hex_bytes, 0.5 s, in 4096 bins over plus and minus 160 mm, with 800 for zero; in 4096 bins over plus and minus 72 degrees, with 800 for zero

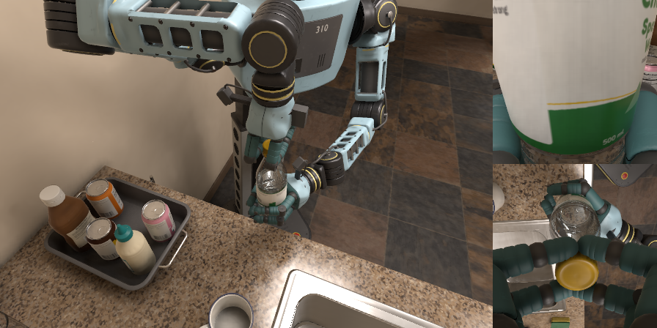R 45 371 353, 5 100 4, 41 -6 91, 0, tips 19 -5 105, 19 9 109, -19 2 105, -19 -5 106. L 20 519 334, -84 0 -55, -54 5 84, 8, tips 19 10 131, 19 -15 129, -19 -11 128, -19 10 128. Camera 1608, 0 74 67, 100 0 0

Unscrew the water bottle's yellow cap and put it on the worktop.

7F87FD7EA8047FF5F7F6980173E8A480091992580092C9048006CA911800800800800800800FFF800800800800800800800800800800800800
